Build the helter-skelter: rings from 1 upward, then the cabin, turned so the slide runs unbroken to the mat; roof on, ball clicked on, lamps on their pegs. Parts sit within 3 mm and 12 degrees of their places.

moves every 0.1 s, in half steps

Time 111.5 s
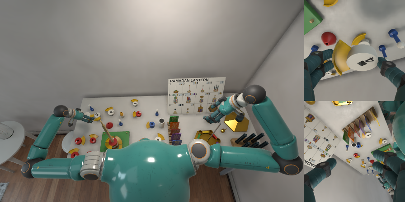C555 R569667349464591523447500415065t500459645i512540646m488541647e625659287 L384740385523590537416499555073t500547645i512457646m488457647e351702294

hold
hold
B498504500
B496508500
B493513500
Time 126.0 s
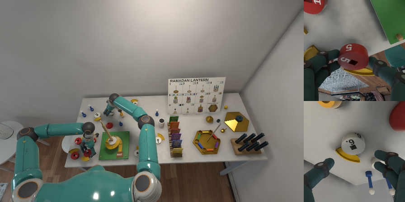C555 R415762414464591522450501413071t500455645i512543646m488544647e488697349 L390760329476591467580499440046t500531645i512468646m488468647e331694332

L505386503500470500500e484432496
L509392504498448500500
L511406507498432500500
L512418509498424501500
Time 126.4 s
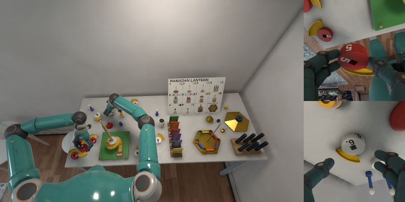C555 R415762414464591522450501413071t500455645i512543646m488544647e488697349 L391737330489591461596499471046t500531645i512468646m488468647e326681330

L513424507498422501500
L513424507498422500500
L513424507500422500500e466452463
L513422505500422500500e465450459
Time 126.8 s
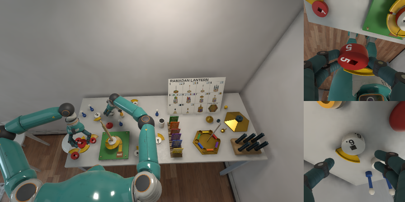C555 R415762414464591522450501413071t500455645i512543646m488544647e488697349 L395721332512591461596499528046t500531645i512468646m488468647e319672324

L513422505500422500500e467452457
L513426505498422500500e471458458
L515424506498420500500e475454457
L516424504498420500500
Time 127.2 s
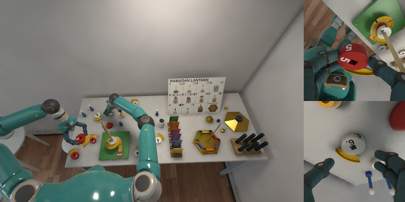C555 R415762414464591522450501413071t500455645i512543646m488544647e488697349 L398705333532591474564499577046t500531645i512468646m488468647e313661314

L516424504500420500500
L516422504500422500500
L516424504500422500500
L519426505500422500500
